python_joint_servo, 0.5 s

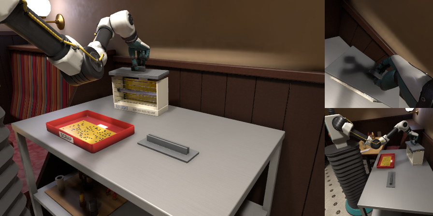R joints 41 23 75 3 -80 21, 607 -460 209, 4 -4 -100, 86 -51 6, 12, tips 15 33 124, 23 60 125, 6 60 125, -10 43 56, -22 41 51. Torso joints 451. Base. Camera -442 -493 367, 94 -6 -32, -7 -100 -2
arm.servo_j([0.717, 0.394, 1.308, 0.045, -1.391, 0.371])
arm.gripper.move(0.012)
arm.move_thumb(0.015, 0.033, 0.124)
arm.move_index(0.023, 0.060, 0.125)
arm.move_middle(0.006, 0.060, 0.125)
arm.move_ring(-0.010, 0.043, 0.056)
arm.move_little(-0.022, 0.041, 0.051)
torso.move(0.451)
base.move(0.000, 0.000, 0.000)

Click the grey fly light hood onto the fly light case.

arm.servo_j([0.744, 0.349, 1.264, -0.041, -1.378, 0.413])
arm.gripper.move(0.000)
arm.move_thumb(0.015, 0.043, 0.121)
arm.move_index(0.023, 0.055, 0.123)
arm.move_middle(0.006, 0.054, 0.123)
arm.move_ring(-0.010, 0.044, 0.055)
arm.move_little(-0.021, 0.041, 0.051)
